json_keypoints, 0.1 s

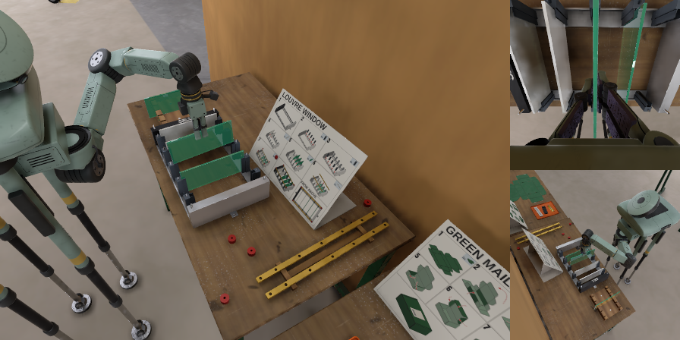R 613 -22 184, 5 -1 -100, 0 -100 1, 6. Base. Camera 390 -849 871, 32 61 -72, 88 -47 0
{"arm": {"points": [606.7, -20.8, 304.0, 612.7, -8.9, 184.0, 612.7, -34.5, 184.2]}, "base": [0.0, 0.0, 0.000]}

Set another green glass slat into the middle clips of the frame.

{"arm": {"points": [609.9, -20.7, 301.6, 614.0, -11.8, 181.5, 614.0, -31.8, 181.7]}, "base": [0.2, -0.1, 0.000]}
